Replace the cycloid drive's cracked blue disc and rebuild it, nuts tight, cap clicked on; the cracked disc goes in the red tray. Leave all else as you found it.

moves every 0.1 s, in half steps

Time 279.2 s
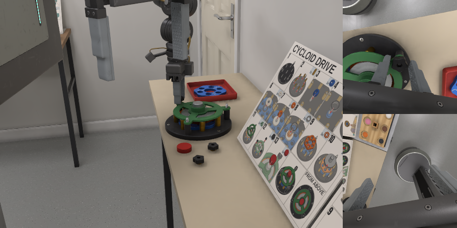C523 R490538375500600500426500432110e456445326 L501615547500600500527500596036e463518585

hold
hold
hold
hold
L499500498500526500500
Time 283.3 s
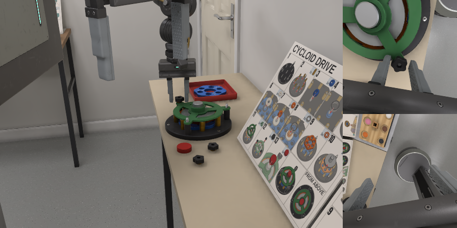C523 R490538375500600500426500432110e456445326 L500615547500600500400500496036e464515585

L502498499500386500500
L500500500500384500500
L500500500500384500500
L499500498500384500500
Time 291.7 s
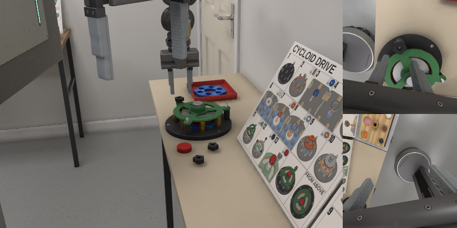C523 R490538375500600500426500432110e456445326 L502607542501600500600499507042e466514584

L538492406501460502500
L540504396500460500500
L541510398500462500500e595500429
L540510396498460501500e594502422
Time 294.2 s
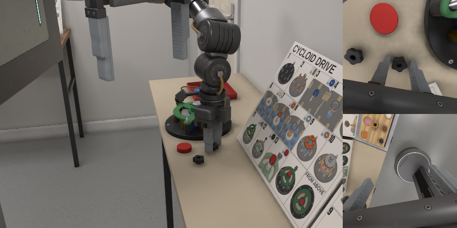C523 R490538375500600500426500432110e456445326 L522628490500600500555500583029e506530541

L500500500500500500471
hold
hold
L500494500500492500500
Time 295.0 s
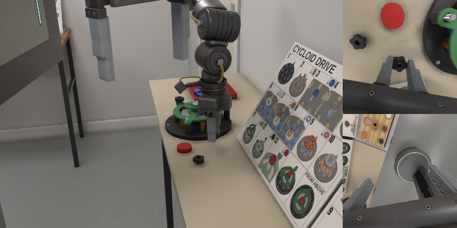C523 R490538375500600500426500432110e456445326 L522620493500600500533500594026e506527544

L519440562500462500500
L524452581498462501500
L530464592498462501500
L530476599500462500500
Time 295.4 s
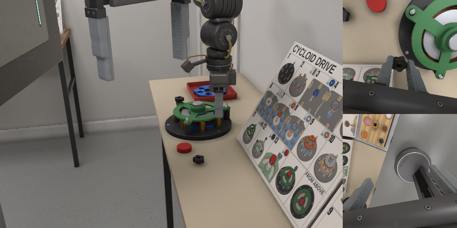C523 R490538375500600500426500432110e456446326 L528611510500600499506501600026e499519556

L530480599502462499500
L530486592502462499500
L528496583500462500500e476492527
L521508568501460502500
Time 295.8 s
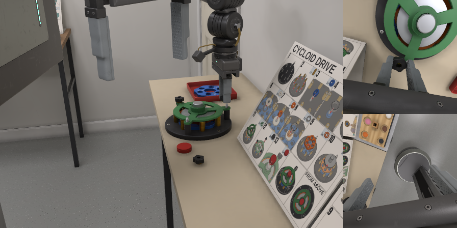C523 R490538375500600500426500432110e456446326 L534609529500600500478500597026e492517564

L514518543500462500500
L506518521502470499500
hold
L500500500
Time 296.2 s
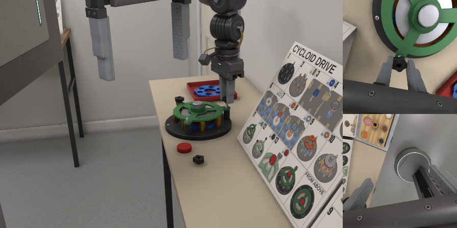C523 R490538375500600500426500432110e456445326 L536611533500600500461500592026e491519565

hold
hold
L500508500500484500500
L500516500498470501500
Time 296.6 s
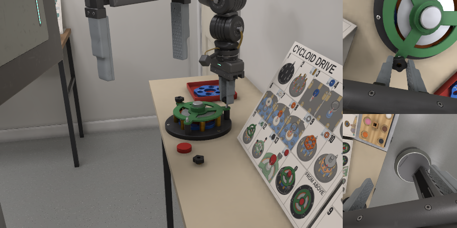C523 R490538375500600500426500432110e456445326 L536612533500600500454500589026e491519565

L500516500500470500500
L500512500
L500508500500534500500
L502504499500584500500e505490496
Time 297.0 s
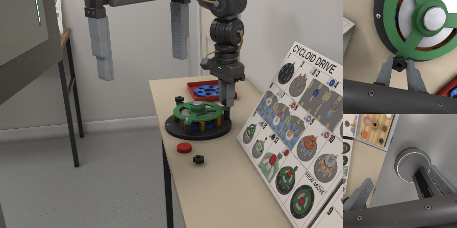C523 R490538375500600500426500432110e456445326 L536614533500600500461500592026e491521565

L502504499500612500500
L502504499500616500500
L502504499500616500500e506484495
L500504497500618500500
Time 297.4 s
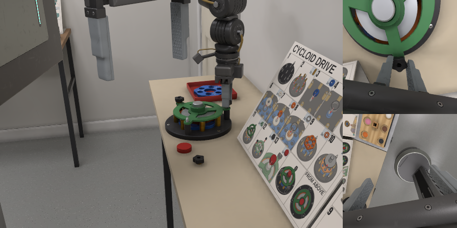C523 R490538375500600500426500432110e456446326 L536614533500600500533500594026e492518564

L500504497500616500500
L500504497500616500500
L499504498500618500500e507486497
L499504498500618500500
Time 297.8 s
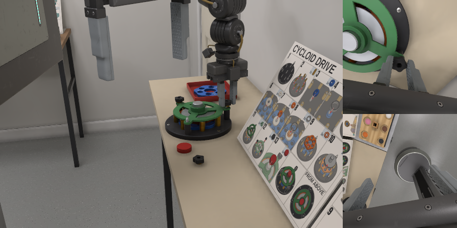C523 R490538375500600500426500432110e456445326 L536614533501600500592500539026e493515563

L499504498500616500500
L499504498500616500500e507482492
L499504498500616500500
L499504498500618500500e503498495
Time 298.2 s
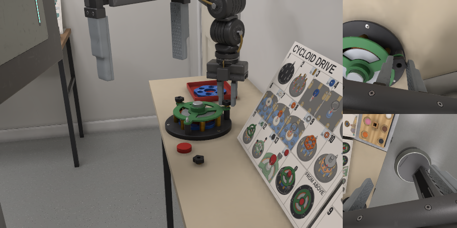C523 R490538375500600500426500432110e456445326 L536614532500600500586500449026e494512562

L499504498500618500500
L499504498500618500500
L500504500500616500500e500504503
L500504500500616500500
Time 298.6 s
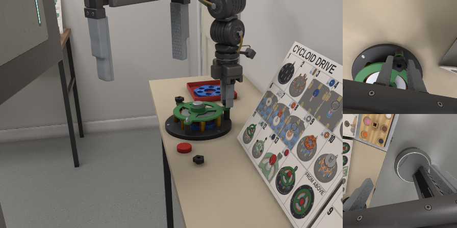C523 R490538375500600500426500432110e456445326 L536614532500600500529500404026e494511562

L500504500502616499500e500504500
L500504500502616499500
L500504500500616500500e502500499
L500504500500618500500e498508504
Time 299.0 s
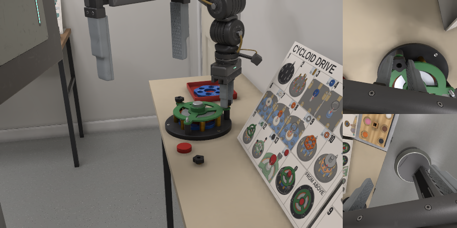C523 R490538375500600500426500432110e456445326 L536614532500600500439500420026e494511562

L500504500500616500500
L500504500500616500500
L501504502500618500500e502500499
L501504502500616500500
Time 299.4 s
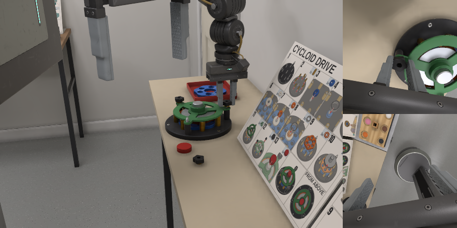C523 R490538375500600500426500432110e456445326 L535614532500600500402500481026e494511562

L501504502499618498500
L502504499500610500500
L502504499500570500500
hold
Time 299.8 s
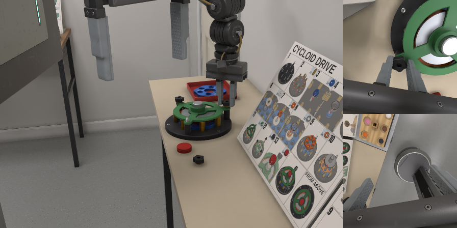C523 R490538375500600500426500432110e456445326 L536614533500600500414500551026e495510561

hold
hold
L502504499500502500510
hold
hold
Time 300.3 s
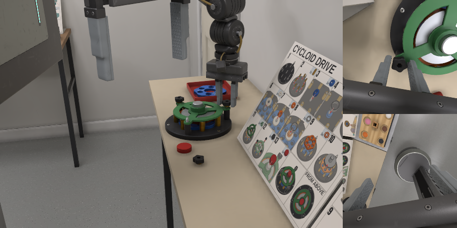C523 R490538375500600500426500432110e456445326 L536615533500600500414500552037e495510561

hold
L499500498500474500500
L499498498499430498500
L497498500500398500500
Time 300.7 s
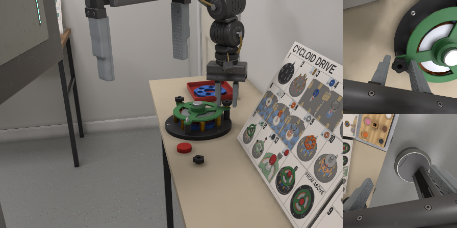C523 R490538375500600500426500432110e456445326 L536615532500600500405500531036e494511562

L500498500500388500500
L500500500500386500500e497510505
L502500499500386500500
L500500497500386500500
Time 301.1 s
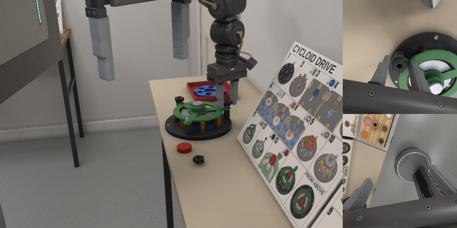C523 R490538375500600500426500432110e456445326 L536615532500600500418500442036e493514563

L500500500500386500500
L500500500500384500500
L500500500500384500500
L500500500500386500500e495510504
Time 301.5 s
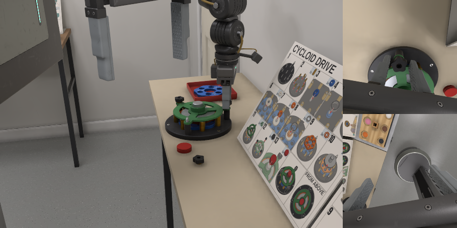C523 R490538375500600500426500432110e456445326 L536615532500600500489500401036e492518564

L501498502500384500500
L500498500500386500500
L500500500500386500500
L500500500500386500500e498506501
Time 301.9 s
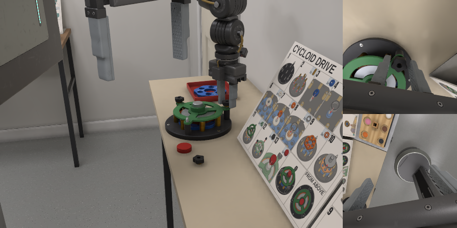C523 R490538375500600500426500432110e456445326 L536615532500600500567500426036e491520565

L500500500500386500500
L502498499500386500500
L500500500501386502500
L498500501500386500500
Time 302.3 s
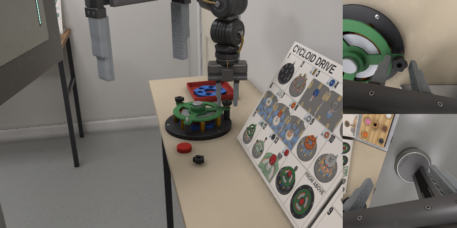C523 R490538375500600500426500432110e456445326 L536615532500600500600500499036e491522565

L500500500500386500500
L500500503500384500500e500498500
L500500503500386500500
L500498500500386500500e500498500
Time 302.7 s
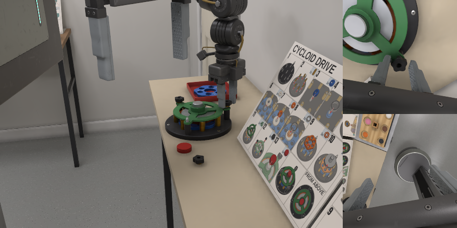C523 R490538375500600500426500432110e456445326 L536615533500600500568500573036e490523565

L499500498498384501500e500498500
L500500500500410500500e500492500
L500500500500454500500
hold
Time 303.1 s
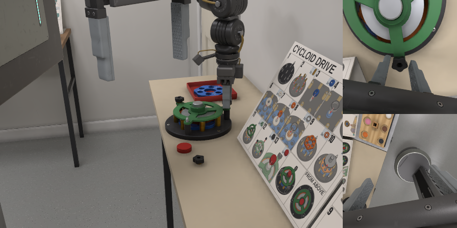C523 R490538375500600500426500432110e456445326 L536615533500600500522500597036e491523565

hold
L498500501500500500464
hold
hold
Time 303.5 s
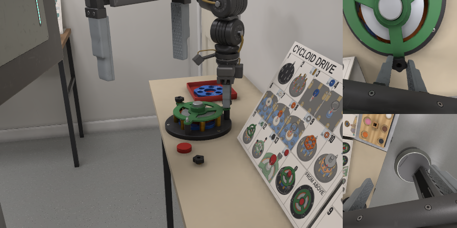C523 R490538375500600500426500432110e456445326 L536615533500600500522500598027e491523565

hold
hold
hold
L499500498500524500500
L500500497500564500500
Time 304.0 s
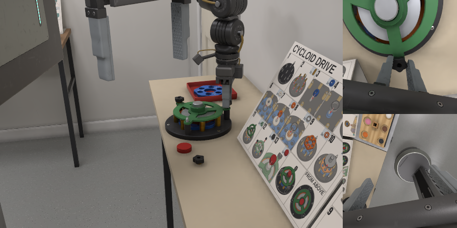C523 R490538375500600500426500432110e456445326 L536615533500600500528500596026e491523565

L500500497500594500500e503484498
L500500497500606500500
L499500498500608500500
L499500498500606500500
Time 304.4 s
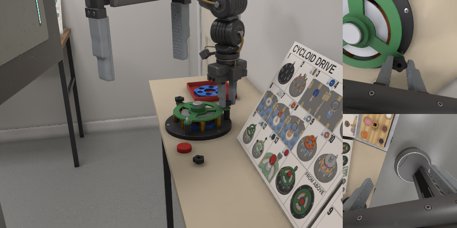C523 R490538375500600500426500432110e456445326 L536615533500600500589500545026e491520565

L499500498500606500500
L499500498500608500500e505484496
L499500498500606500500
L499500498500604500500
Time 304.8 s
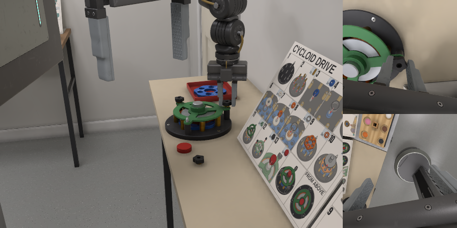C523 R490538375500600500426500432110e456446326 L536615532500600500595500470026e492518564

L499500498500606500500
L500500500500606500500
L500500500500606500500e505482493
L500500500500606500500
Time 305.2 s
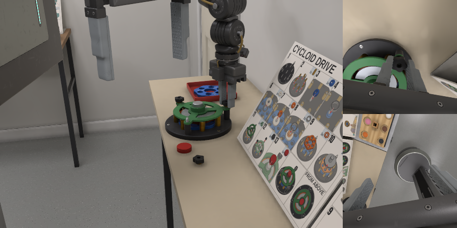C523 R490538375500600500426500432110e456445326 L536615532500600500555500417026e493515563

L500500500500606500500
L500500500500606500500
L500500500500606500500
L500500500500606500500
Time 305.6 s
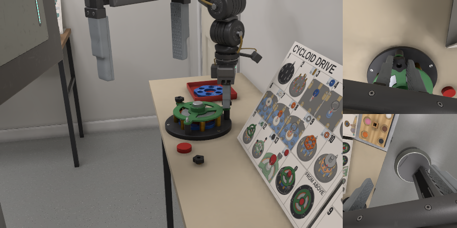C523 R490538375500600500426500432110e456445326 L536615532500600500472500404026e494512562

L500500500500606500500
L500500500500606500500e502494499
L500500500500606500500e496506508
L500500500500606500500
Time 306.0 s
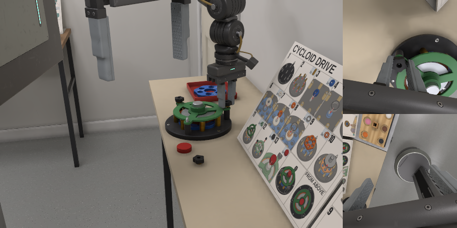C523 R490538375500600500426500432110e456445326 L535615532500600500413500451026e494512562

L500500500500606500500
L500500500500606500500e500502500
L500500500500606500500
L502500499500606500500
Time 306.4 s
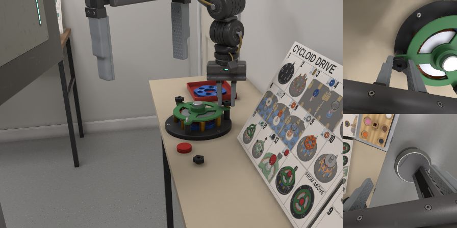C523 R490538375500600500426500432110e456445326 L535615533500600500403500525026e494512562

L502500499500584500500
L502500499500542500500
hold
hold
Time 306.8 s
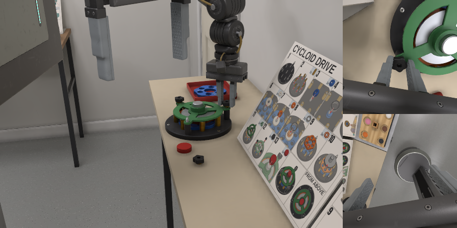C523 R490538375500600500426500432110e456445326 L536615533500600500414500551026e494511562

L502500499500500500510
hold
hold
hold
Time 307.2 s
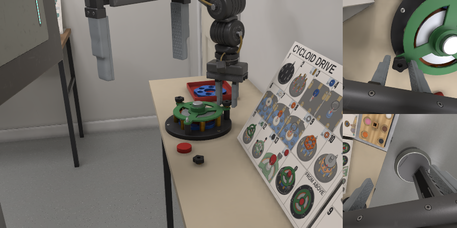C523 R490538375500600500426500432110e456445326 L536615532500600500415500552036e494510561

L497500500500492500500
L497498500500452500500
L498498501500410500500
L500500500500388500500
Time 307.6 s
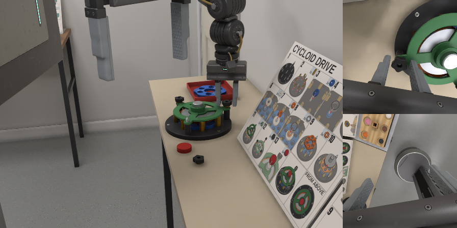C523 R490538375500600500426500432110e456445326 L536615532500600500402500521036e494512562

L500502500500386500500
L502500499500386500500
L499500498500384500500e498512504
L500500500500386500500
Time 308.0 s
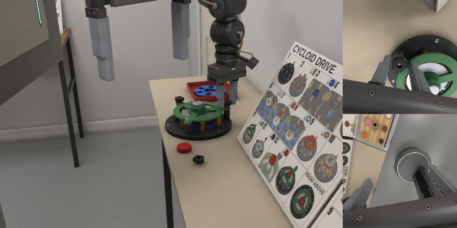C523 R490538375500600500426500432110e456445326 L536615532500600500425500433036e493515563

L500500500500384500500
L500500500500386500500
L500500500500386500500e495512504
L502500499500386500500
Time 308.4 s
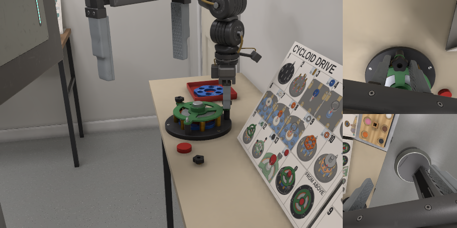C523 R490538375500600500426500432110e456445326 L536615532500600500499500400036e492518564

L502500499500384500500
L500500500500384500500
L500500500500386500500e498508501
L500500500500386500500
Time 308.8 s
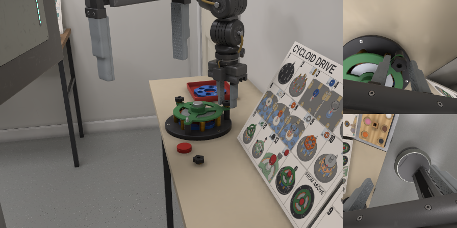C523 R490538375500600500426500432110e456445326 L536615532500600500567499426036e491521565

L500498500500386500500
L498500501501384502500
L500500500500384500500
L500500500500386500500e500504500
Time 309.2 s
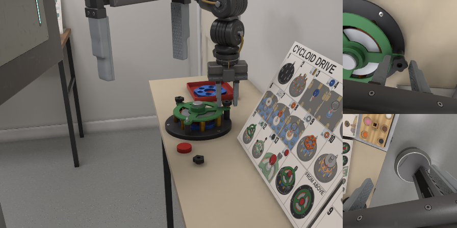C523 R490538375500600500426500432110e456445326 L536615532500600500600500510036e490524565

L501500502500386500500e500494500
L500500500500384500500
L500498500500384500500e500500500
L498500501500384500500e498496501
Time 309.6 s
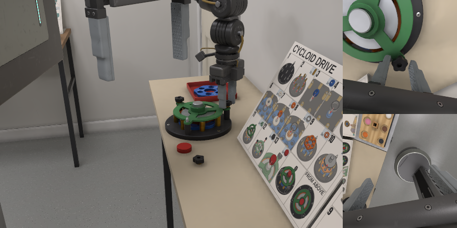C523 R490538375500600500426500432110e456445326 L536615532500600500568500574036e490524565

L498500501500392500500
L500500500500432500500e500498500
L500500500498474501500
hold
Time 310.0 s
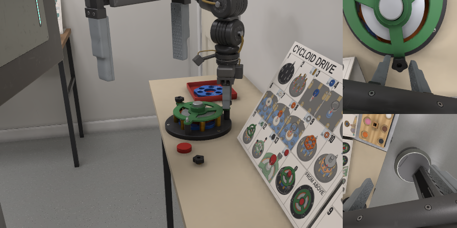C523 R490538375500600500426500432110e456446326 L536615533500600500522500598036e491523565

L500498500500500500464
hold
hold
hold
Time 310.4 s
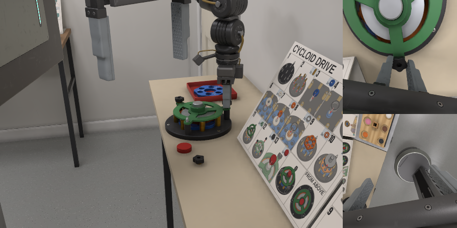C523 R490538375500600500426500432110e456446326 L536615533500600500522500598027e491523565

L499500498500508500500
L499500498500548500500
L499500498500590500500
L499500498500612500500
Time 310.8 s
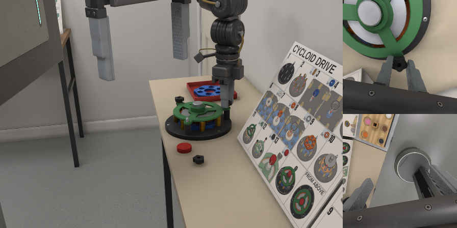C523 R490538375500600500426500432110e456446326 L536615533500600500552500585026e491523565

L499500498500616500500e502482499
L499500498500614500500
L499500498500614500500
L499500498500614500500
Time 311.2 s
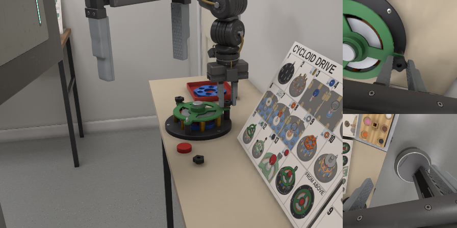C523 R490538375500600500426500432110e456445326 L536615532500600500600500508027e492520564

L499500498500616500500
L500500500500614500500e505484496
L500500500500614500500
L500500500500614500500
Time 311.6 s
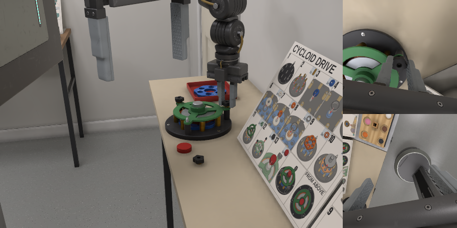C523 R490538375500600500426500432110e456446326 L536615532500600500572500431026e492517564

L500500500500614500500
L500500500500614500500e509480495
L500500500500616500500
L500500500500614500500
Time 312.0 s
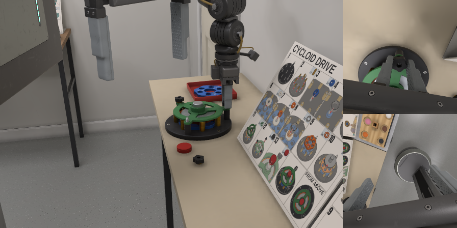C523 R490538375500600500426500432110e456445326 L536615532500600500498500400026e493514563

L500500500500616500500
L500500500500616500500
L500500500500614500500
L500500500500614500500e502496499
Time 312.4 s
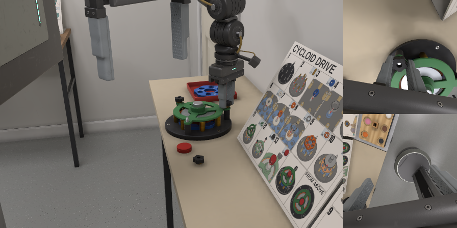C523 R490538375500600500426500432110e456445326 L535615532500600500424500435026e494511562

L500500500500616500500e498504504
L502500499500614500500
L502500499500614500500
L502500499499616498500
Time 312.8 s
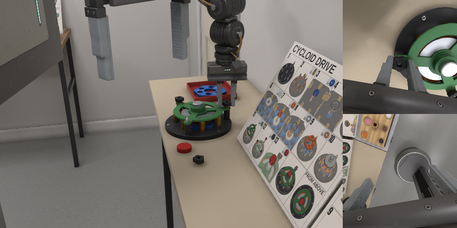C523 R490538375500600500426500432110e456445326 L535615533500600500401500513026e494511562

L502500499499606498500
L502500499500570500500
hold
hold
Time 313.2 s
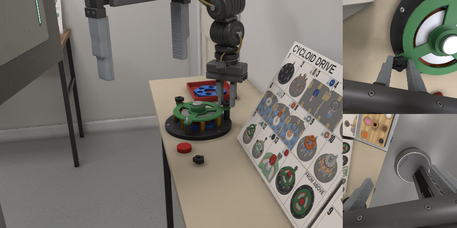C523 R490538375500600500426500432110e456445326 L536615533500600500414500552026e495509561

hold
L500500497500500500510
hold
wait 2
L498500501500492500500
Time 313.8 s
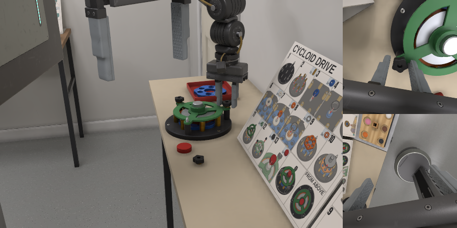C523 R490538375500600500426500432110e456445326 L536615532500600500414500552036e495509561

L498500501500452500500
L500500500500410500500
L500500500500388500500
L500500500500386500500
